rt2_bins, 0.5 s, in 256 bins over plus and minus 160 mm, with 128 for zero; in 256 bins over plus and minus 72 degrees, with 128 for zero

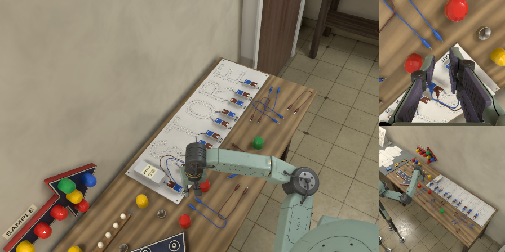R 654 -183 950, 15 4 -99, 69 71 13, 22. Base. Camera 240 278 2102, 40 -48 -78, -83 -55 -8

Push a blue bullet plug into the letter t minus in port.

0 123 131 82 125 133 190 209 128 128 128
